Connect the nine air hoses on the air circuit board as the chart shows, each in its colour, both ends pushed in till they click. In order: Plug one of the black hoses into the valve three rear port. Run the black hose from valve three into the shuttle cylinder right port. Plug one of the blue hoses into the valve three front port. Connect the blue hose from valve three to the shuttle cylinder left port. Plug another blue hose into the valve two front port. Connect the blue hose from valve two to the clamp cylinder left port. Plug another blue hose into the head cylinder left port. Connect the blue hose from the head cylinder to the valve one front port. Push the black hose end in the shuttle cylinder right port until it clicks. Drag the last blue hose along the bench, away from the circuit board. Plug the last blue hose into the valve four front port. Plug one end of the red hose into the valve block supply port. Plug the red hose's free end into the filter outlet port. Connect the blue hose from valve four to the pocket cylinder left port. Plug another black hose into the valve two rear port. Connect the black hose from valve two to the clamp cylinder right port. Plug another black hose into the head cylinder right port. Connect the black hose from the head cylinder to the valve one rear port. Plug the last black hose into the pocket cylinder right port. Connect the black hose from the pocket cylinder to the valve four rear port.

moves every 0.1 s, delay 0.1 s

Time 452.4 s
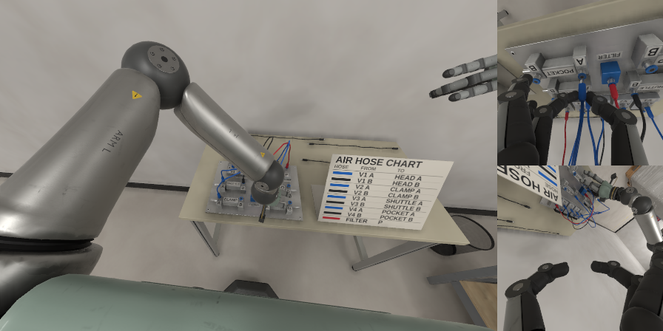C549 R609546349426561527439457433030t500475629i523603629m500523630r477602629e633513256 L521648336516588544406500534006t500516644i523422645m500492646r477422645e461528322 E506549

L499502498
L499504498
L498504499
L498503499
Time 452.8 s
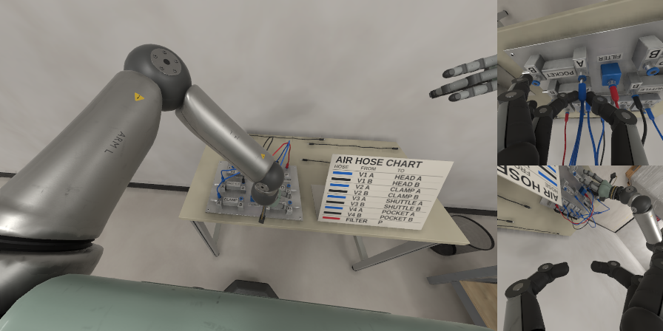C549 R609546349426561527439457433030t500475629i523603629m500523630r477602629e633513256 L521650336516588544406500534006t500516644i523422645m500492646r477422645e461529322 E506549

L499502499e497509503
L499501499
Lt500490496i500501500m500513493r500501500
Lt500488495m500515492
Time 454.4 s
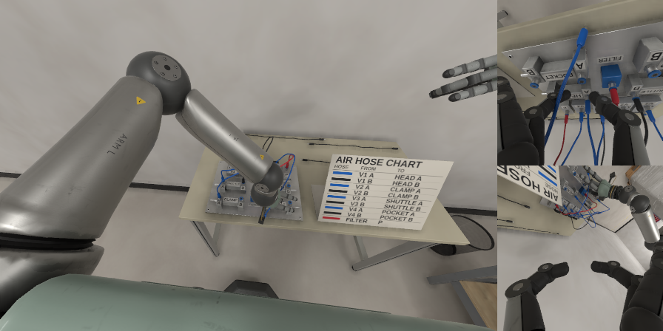C549 R609546349426561527439457433030t500475629i523603629m500523630r477602629e633513256 L521651336516588544406501534028t500524645i523398630m500477647r477398629e460531323 E506549

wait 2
L499498498
L498497497
L497496495
L497495494
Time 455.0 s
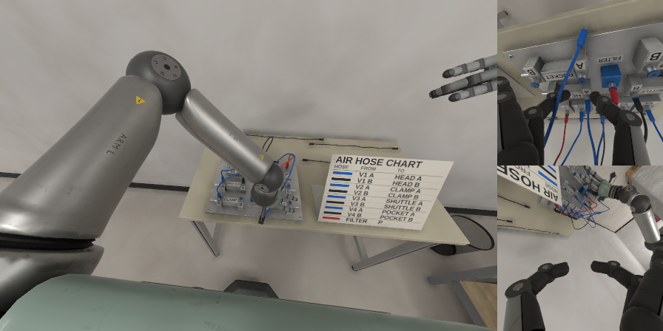C549 R609546349426561527439457433030t500475629i523603629m500523630r477602629e633513256 L520650335516588544406500534029t500524645i523398630m500477647r477398629e460531323 E506549

L498495495
L498496496
hold
hold
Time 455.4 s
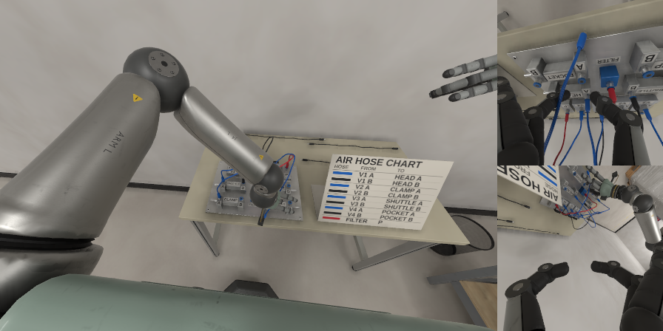C549 R609546349426561527439457433030t500475629i523603629m500523630r477602629e633513256 L520649334517588544406501534029t500524645i523398630m500477647r477398629e460530323 E506549

hold
L499499498t500503500m500497500
L500499498t500506500m500494500
L501498497t500507500m500493500
L501498496500500501500
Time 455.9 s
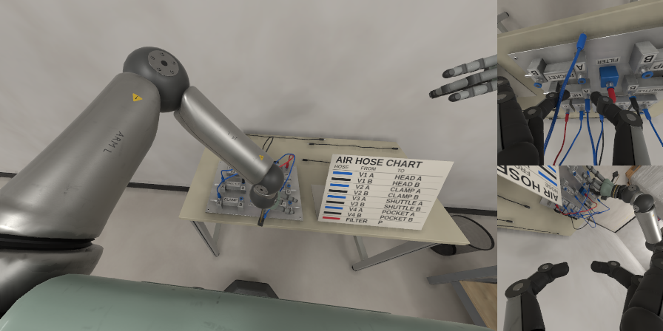C549 R609546349426561527439457433030t500475629i523603629m500523630r477602629e633513256 L520649333516588544406500534033t500526645i523398630m500475647r477398629e460530323 E506549

L501499494499500502500
L501501491499500503500t500499500m500501500
L500504486497500505500
L500506482496500506500
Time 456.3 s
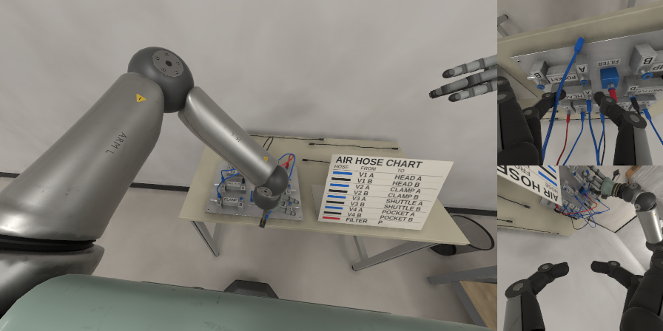C549 R609546349426561527439457433030t500475629i523603629m500523630r477602629e633513256 L521649331514589543406498534043t500531645i523398630m500470647r477398629e463530322 E506549

L498508482496500506500e512512499
L496511483496500506500e507519502
L493513485496500506500e504521503
L492513487496500506500e502521503
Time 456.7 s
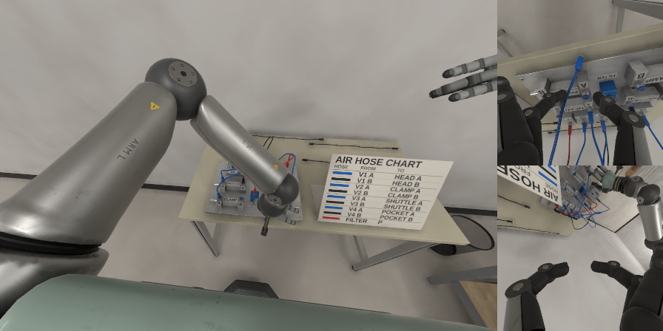C549 R609546349426561528439457433030t500475629i523603629m500523630r477602629e633513256 L520653324506593537407492535040t500529645i523398630m500472647r477398629e467534322 E506549

L493511489497500504500e502518502
L495507492498500503500e502514501
L497503495e500509501
hold
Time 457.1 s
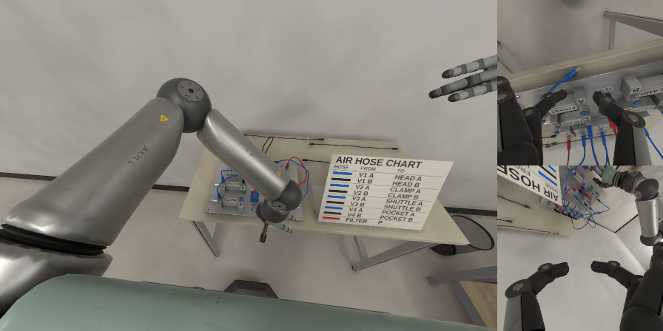C549 R609546349426561527439457433030t500475629i523603629m500523630r477602629e633513256 L518658319499594533407487535040t500529645i523398630m500472647r477398629e468542323 E506549

hold
hold
hold
hold
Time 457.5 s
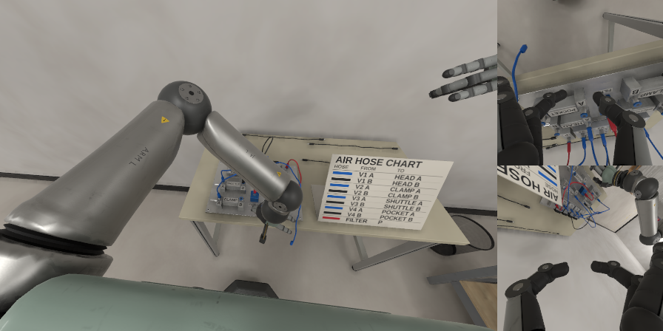C549 R609546349426561528439457433030t500475629i523603629m500523630r477602629e633513256 L517658319499594533407487535040t500529645i523398630m500472647r477398629e468543323 E506549

hold
hold
hold
hold
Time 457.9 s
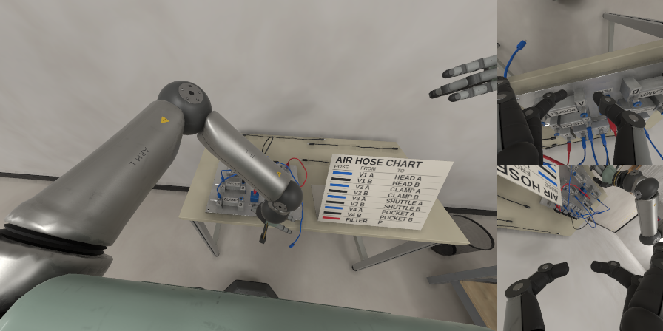C549 R609546349426561527439457433030t500475629i523603629m500523630r477602629e633513256 L517658319499594533407487535040t500529645i523398630m500472647r477398629e468542323 E506549

hold
hold
hold
hold
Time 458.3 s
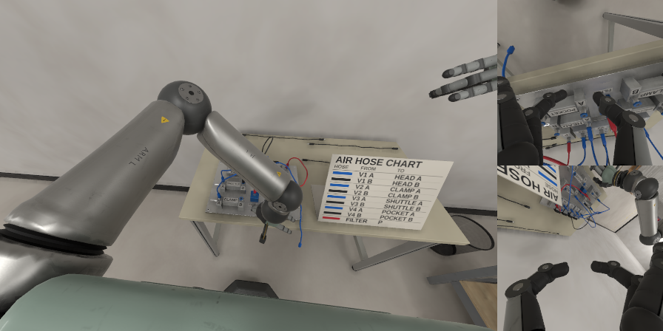C549 R609546349426561527439457433030t500475629i523603629m500523630r477602629e633513256 L517658319499594533407487535040t500529645i523398630m500472647r477398629e468542323 E506549

hold
hold
hold
hold
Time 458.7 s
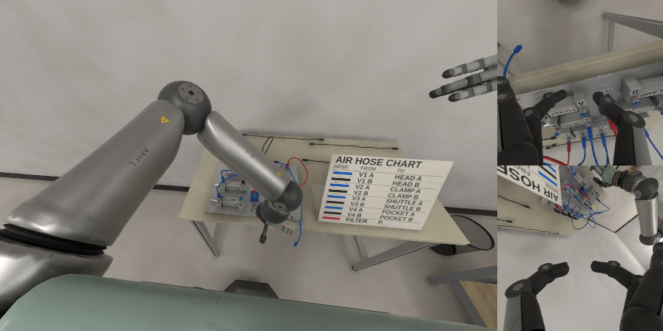C549 R609546349426561527439457433030t500475629i523603629m500523630r477602629e633513256 L517658319499594533407487535040t500529645i523398630m500472647r477398629e468542323 E506549

hold
hold
hold
hold
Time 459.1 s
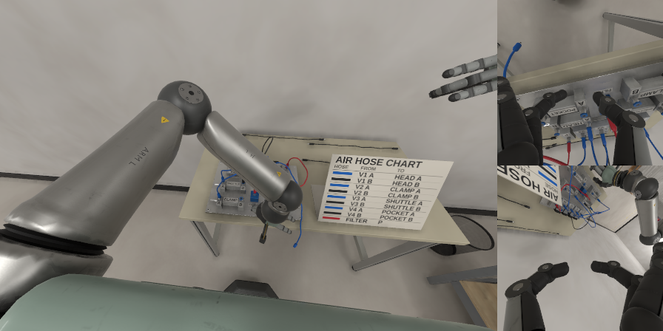C549 R609546349426561527439457433030t500475629i523603629m500523630r477602629e633513256 L517658319499594533407487535040t500529645i523398630m500472647r477398629e468542323 E506549

hold
hold
hold
hold
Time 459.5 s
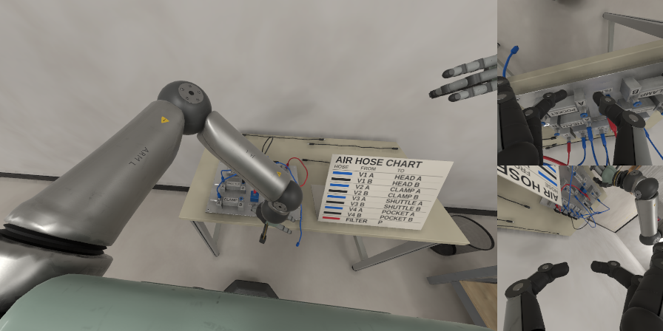C549 R609546349426561527439457433030t500475629i523603629m500523630r477602629e633513256 L517658319499594533407487535040t500529645i523398630m500472647r477398629e468542323 E506549

hold
hold
hold
hold
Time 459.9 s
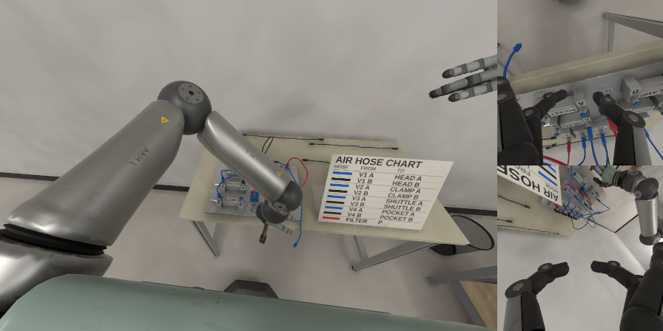C549 R609546349426561527439457433030t500475629i523603629m500523630r477602629e633513256 L517658319499594533407487535040t500529645i523398630m500472647r477398629e468542323 E506549

hold
hold
hold
hold
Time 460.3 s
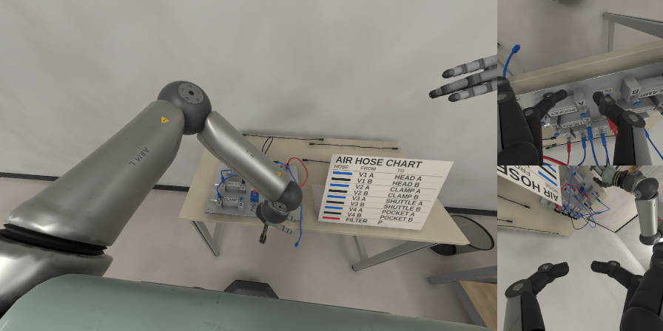C549 R609546349426561527439457433030t500475629i523603629m500523630r477602629e633513256 L517658319499594533407487535040t500529645i523398630m500472647r477398629e468542323 E506549

L500501493
L501502486
L503504475
L506507468501500499500
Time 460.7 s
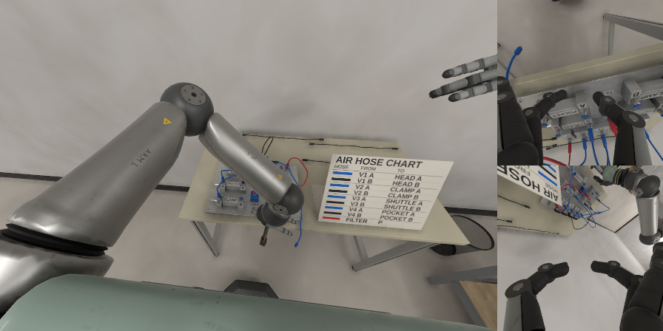C549 R609546349426561527439457433030t500475629i523603629m500523630r477602629e633513256 L518658316499594533407487535040t500529645i523398630m500472647r477398629e470543322 E506549

L512512468502501497500
L517517471502503495500e518527493
L521523475502504493500e511538494
L523526479503504491500e505547493
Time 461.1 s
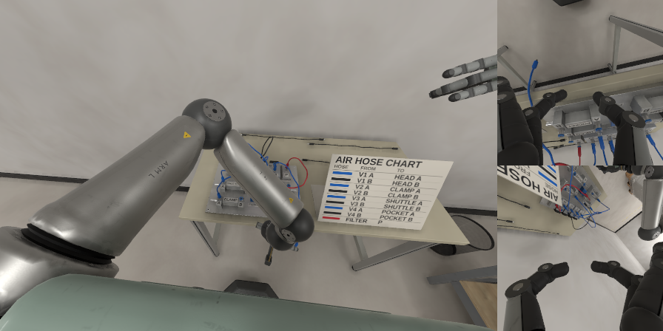C549 R609546349426561528439457433030t500475629i523603629m500523630r477602629e633513256 L523664304504594535408490537040t500529645i523398630m500472647r477398629e478551320 E506549

L525528483503504491500e501549492
L527528485502503492500e497551490
L528528489502502495500e497551487
L528527493e498546485
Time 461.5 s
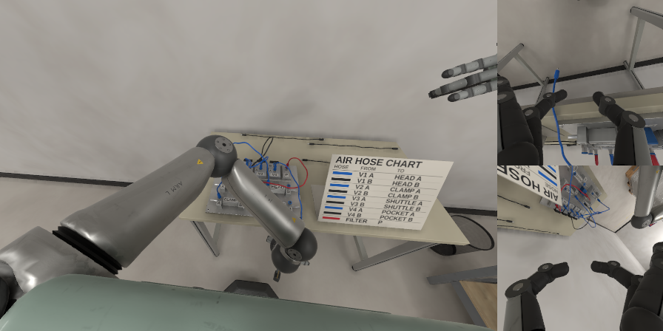C549 R609546349426561527439457433030t500475629i523603629m500523630r477602629e633513256 L535675296517591537409500541040t500529645i523398630m500472647r477398629e479572316 E506549

L527525498e498538485
L523521502e497531486
L518516506e495523490
L513511509e494517494
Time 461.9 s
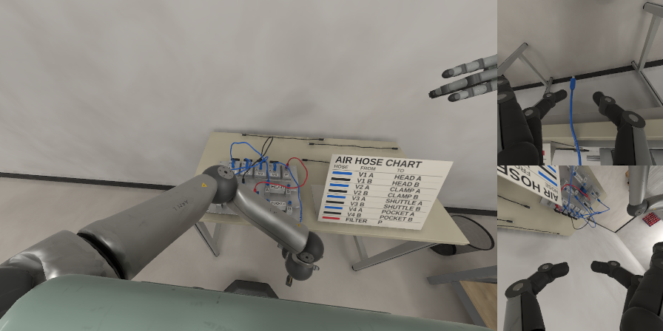C549 R609546349426561528439457433030t500475629i523603629m500523630r477602629e633513256 L547686295518591538409501542040t500529645i523398630m500472647r477398629e479589309 E506549

L508507509e495511497
L504504505e496507498
L502501502
hold
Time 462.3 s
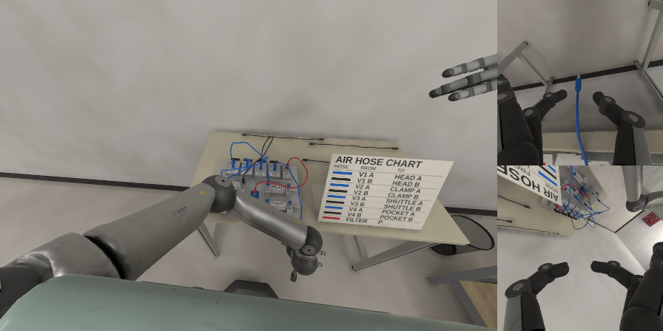C549 R609546349426561527439457433030t500475629i523603629m500523630r477602629e633513256 L552690299518591538409501542040t500529645i523398630m500472647r477398629e477595307 E506549

hold
hold
L499502501t500497500m500502500e498503499
L501505502t500498500e497506498
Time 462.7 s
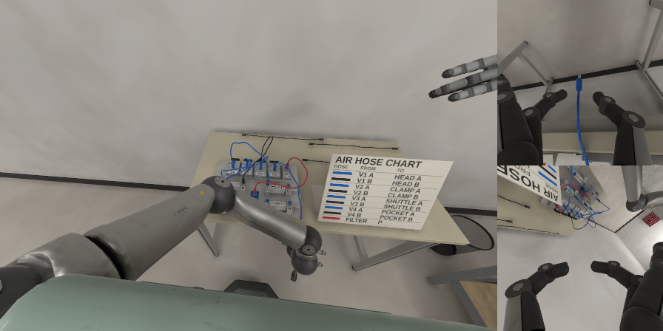C549 R609546349426561527439457433030t500475629i523603629m500523630r477602629e633513256 L552690299519590538409501542040t500529645i523398630m500472647r477398629e477595307 E506549

L502509503t500494498i500501500m500508498r500501500e496510495
L503511504t500498500i500499499m500502500r500500499e495512494
L504512505t500498500i500499499m500502500e495512494
L504511505t500493499i500499499m500509498r500499499e499507495
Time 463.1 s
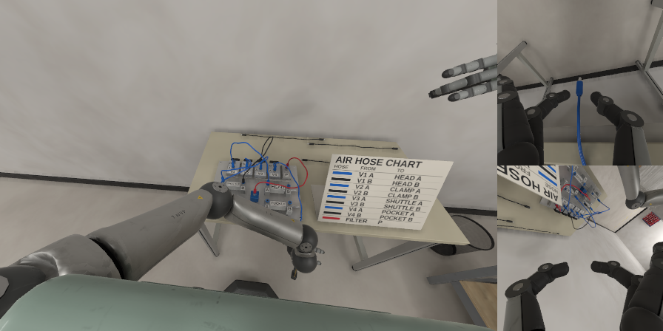C549 R609546349426561527439457433030t500475629i523603629m500523630r477602629e633513256 L554695301519591538409501542031t500526645i523400632m500476646r477401632e475599305 E506549

L503509504t500499500i500498498m500501500r500496497
L502507502500501500500i500497497r500498498
L500503500r500496496
hold
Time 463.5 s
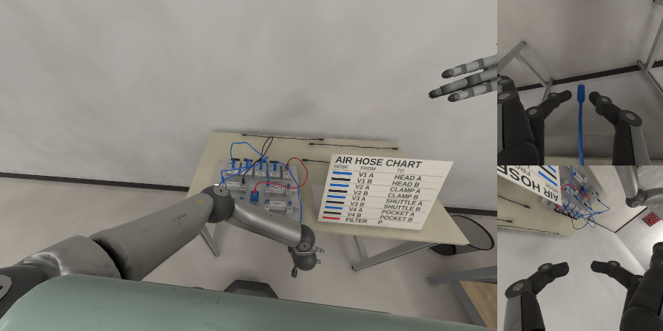C549 R609546349426561528439457433030t500475629i523603629m500523630r477602629e633513256 L555699303519591538409501542027t500523645i523400632m500478646r477400631e476601303 E506549

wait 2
Lt500497500i500497497m500503500
Lt500496500m500504500
Lt500496500m500504500
Lt500496500m500504500
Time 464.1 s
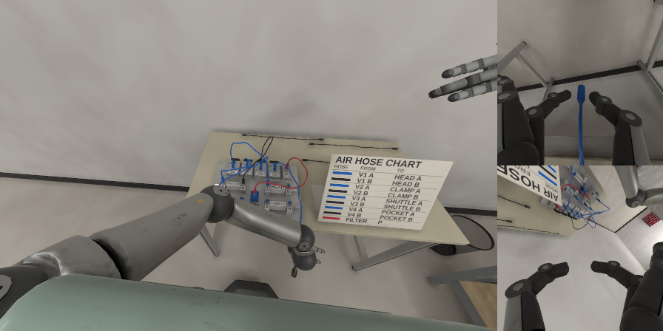C549 R609546349426561527439457433030t500475629i523603629m500523630r477602629e633513256 L555699303519591538410501543026t500523645i523400632m500479646r477397629e476601303 E506549

Lt500496500i500497497m500504500
Lt500496500m500504500
Lt500496500m500504500
Lt500496500m500504500
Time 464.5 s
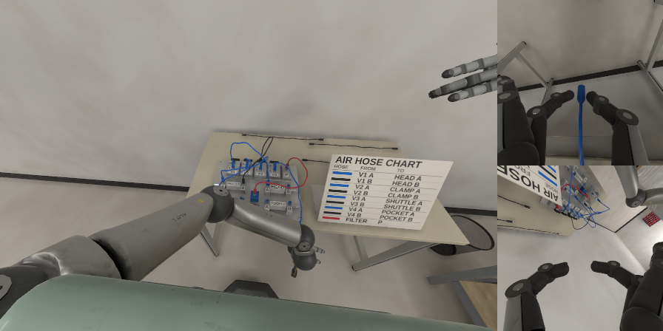C549 R609546349426561527439457433030t500475629i523603629m500523630r477602629e633513256 L555699303519591538410501543017t500518645i523401632m500484646r477397629e476601303 E506549

Lt500496500m500504500
Lt500496500m500504500
Lt500496500m500504500
Lt500499500m500501500
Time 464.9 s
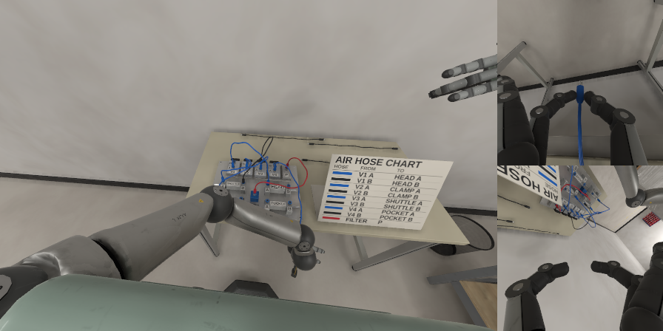C549 R609546349426561527439457433030t500475629i523603629m500523630r477602629e633513256 L555699303519591538410501543009t500514645i523401633m500487647r477397629e476601303 E506549

Lt500496498i500498498m500508496r500502502
Lt500491496i500501501m500515493r500505504
Lt500489495i500504503m500518491r500506505
Lt500489495i500506504r500506505
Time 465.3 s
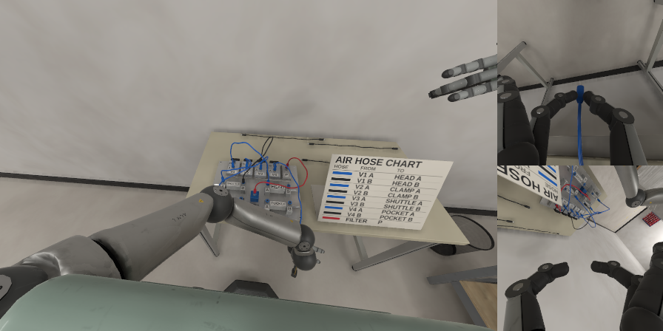C549 R609546349426561527439457433030t500475629i523603629m500523630r477602629e633513256 L555699303519591538410501543006t500513645i523402633m500489646r477399630e476601303 E506549

Lt500488495i500506504m500518492r500506505
Lt500493497i500507504m500509496r500506505
Lt500503502i500490492m500494504r500493494
Lt500500502m500497503
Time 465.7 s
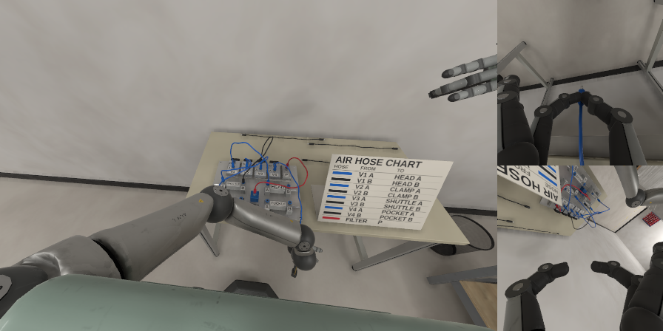C549 R609546349426561527439457433030t500475629i523603629m500523630r477602629e633513256 L555699303519591538410501543000t500509643i523409638m500496643r477406636e476601303 E506549

Lt500499502m500499503
Lt500497501m500502501r500496497
Lt500505500m500494500
Lt500509500m500490500
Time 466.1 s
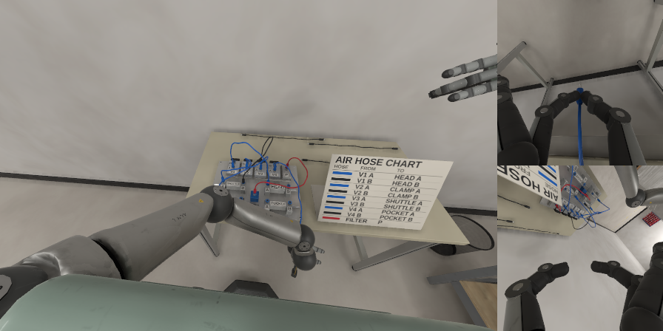C549 R609546349426561527439457433030t500475629i523603629m500523630r477602629e633513256 L555699303519591538410501543000t500510645i523398630m500493647r477397629e476601303 E506549

Lt500511500m500488500
hold
hold
hold
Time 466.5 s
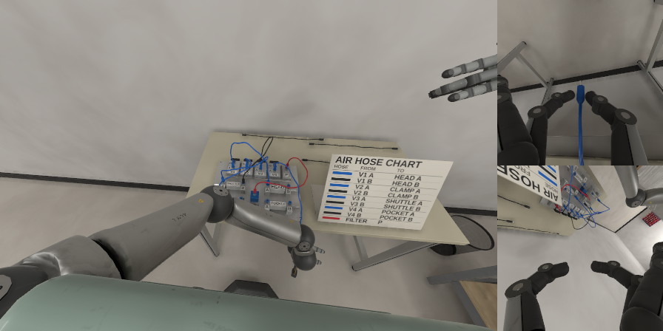C549 R609546349426561527439457433030t500475629i523603629m500523630r477602629e633513256 L555699303519591538410501543018t500518645i523398629m500483647r477397629e476601303 E506549

hold
hold
hold
hold
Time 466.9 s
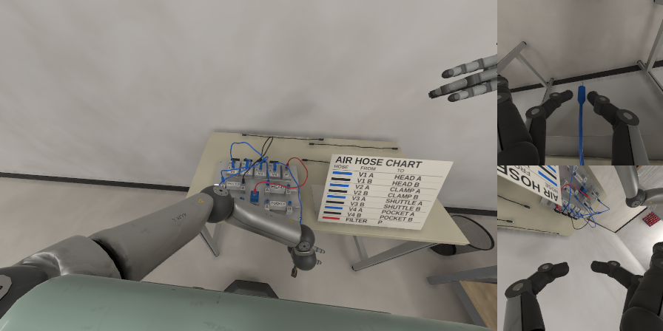C549 R609546349426561527439457433030t500475629i523603629m500523630r477602629e633513256 L555699303519591538410501543022t500520645i523398629m500481647r477397629e476601303 E506549

hold
hold
L499500500
L500500501
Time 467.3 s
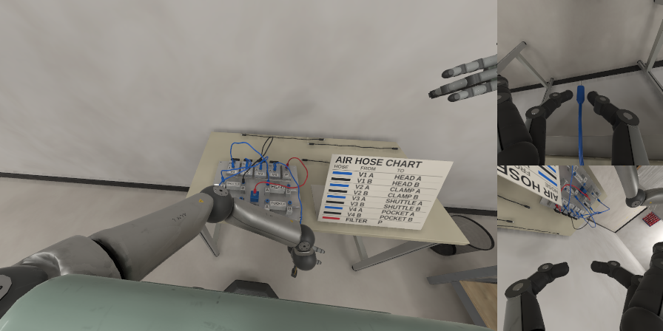C549 R609546349426561527439457433030t500475629i523603629m500523630r477602629e633513256 L555699303519591538410501543022t500521645i523398629m500481647r477397629e476601303 E506549

L500500501
L500500500e499503498
L500500500e498505498
hold
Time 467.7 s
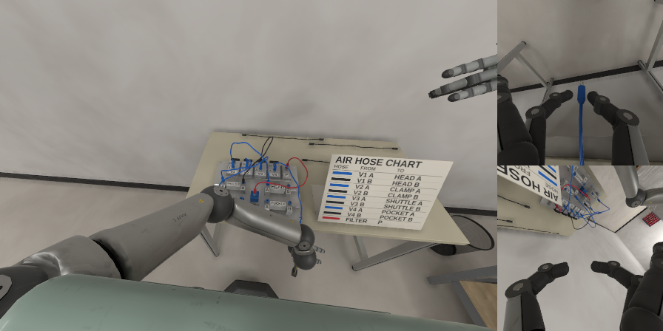C549 R609546349426561527439457433030t500475629i523603629m500523630r477602629e633513256 L556699303519591538410501543022t500521645i523398629m500481647r477397629e475602303 E506549

hold
hold
Lt500496500m500504500
Lt500494500m500505500
Lm500505500
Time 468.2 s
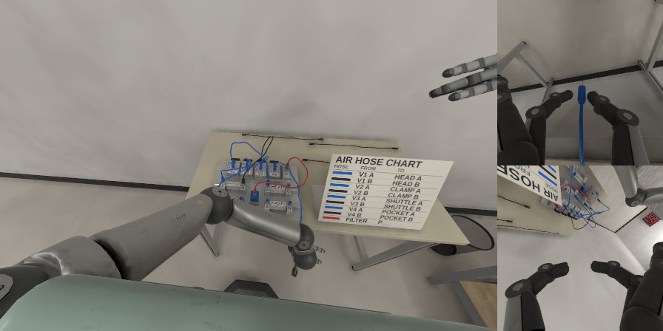C549 R609546349426561527439457433030t500475629i523603629m500523630r477602629e633513256 L556699303519591538410501543021t500520645i523398629m500481647r477397629e475602303 E506549

Lt500494500m500506500
Lt500494500m500505500
Lt500494500m500506500
Lt500494497i500501501m500510496r500501501
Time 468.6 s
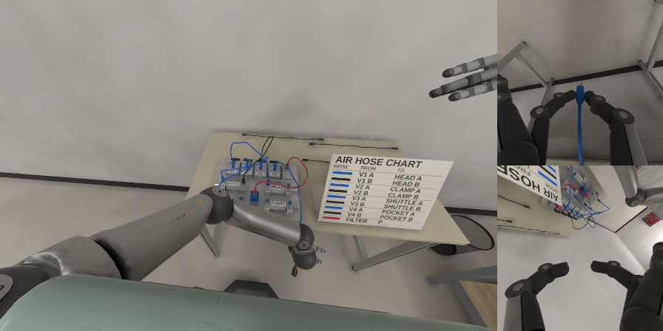C549 R609546349426561527439457433030t500475629i523603629m500523630r477602629e633513256 L556699303519591538410501543010t500514646i523398629m500487647r477397629e475602303 E506549

Lt500489494i500506505m500519490r500504504
Lt500484491m500527485r500507506
Li500506505m500525486r500507506
Lt500483492i500506505m500525487r500506505
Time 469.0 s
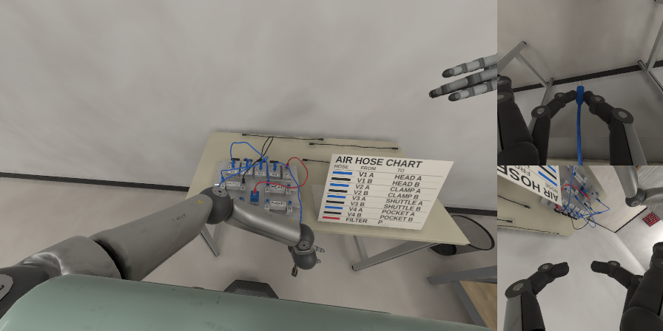C549 R609546349426561527439457433030t500475629i523603629m500523630r477602629e633513256 L556699303519591538410501543006t500513645i523402633m500489647r477400632e475602303 E506549

L499497498i500507505r500507505
L498492497i500507505r500506505
L497486494i500506504
L496479491i500506504r500504502
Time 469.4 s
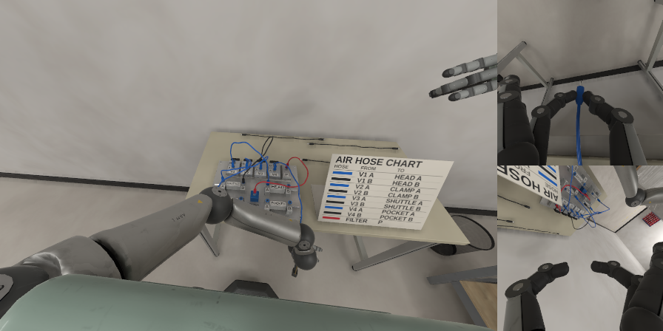C549 R609546349426561527439457433030t500475629i523603629m500523630r477602629e633513256 L556698303519591538410501543006t500512644i523409638m500488647r477408638e475602303 E506549

L495474488
L494469488
L492464490
L490459492e505490505
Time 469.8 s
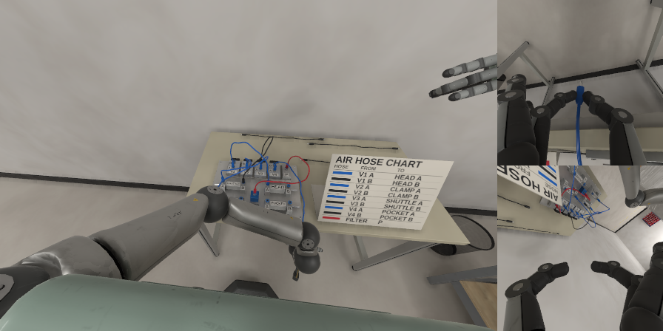C549 R609546349426561527439457433030t500475629i523603629m500523630r477602629e633513256 L554687299519591538410502543006t500512644i523414642m500488647r477416643e472603304 E506549

L491457493e517463518
L491458495501499500500e527438525
L489460496e526431523
L486458497500498501500e521429518
